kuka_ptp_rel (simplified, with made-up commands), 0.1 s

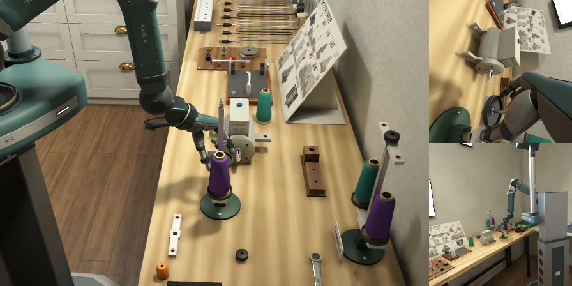R joints -49 47 128 -42 -46, 392 360 114, 52 -6 -85, 10 99 -1, 47, tips 15 4 125, 15 89 126, 6 44 71. Torso joints 762. Base. Camera 914 -401 848, -46 65 -60, 81 58 0

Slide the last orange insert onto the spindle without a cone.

PTP_REL {A1 -0.44, A2 -1.47, A3 0.87, A4 0.61, A5 -0.04}
GRIP(47.0)
SET_middle({middle_x 0.0, middle_y -0.1, middle_z 0.9})
